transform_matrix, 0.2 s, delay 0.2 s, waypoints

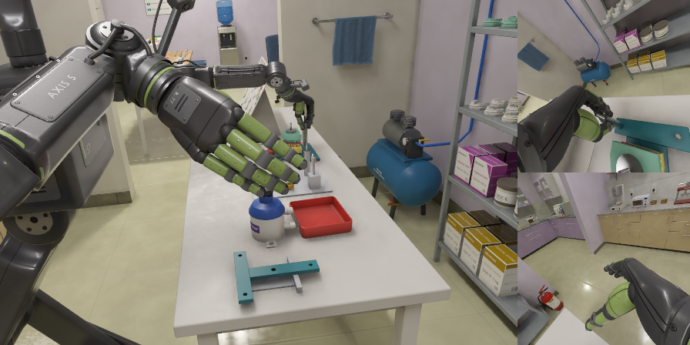R 418 -345 328, 73 18 -66, 24 -97 0, 96, tips 15 -12 123, 21 106 124, 4 106 125, -13 107 122, -28 104 102. L 654 488 88, 5 3 -100, -82 -57 -5, 6, tips 18 -32 124, 26 -52 125, 5 -55 125, -10 -43 56, -22 -42 51. Base. Camera 355 -784 497, 9 91 -41, 99 -13 -6
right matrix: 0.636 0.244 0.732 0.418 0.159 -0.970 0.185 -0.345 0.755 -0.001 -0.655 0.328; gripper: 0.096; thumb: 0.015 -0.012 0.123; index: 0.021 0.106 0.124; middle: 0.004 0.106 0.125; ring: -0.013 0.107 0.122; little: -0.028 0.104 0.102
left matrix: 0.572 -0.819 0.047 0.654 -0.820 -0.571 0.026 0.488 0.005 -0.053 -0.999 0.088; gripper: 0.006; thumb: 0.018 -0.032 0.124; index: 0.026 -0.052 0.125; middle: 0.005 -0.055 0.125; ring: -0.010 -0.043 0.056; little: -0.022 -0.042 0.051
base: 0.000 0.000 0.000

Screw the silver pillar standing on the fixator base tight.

right matrix: 0.632 0.251 0.733 0.418 0.169 -0.968 0.186 -0.345 0.756 0.006 -0.655 0.328
left matrix: 0.575 -0.817 0.051 0.654 -0.818 -0.574 0.024 0.488 0.010 -0.056 -0.998 0.088; gripper: 0.000; thumb: 0.011 -0.048 0.118; index: 0.022 -0.044 0.122; middle: 0.005 -0.048 0.121; ring: -0.010 -0.044 0.056
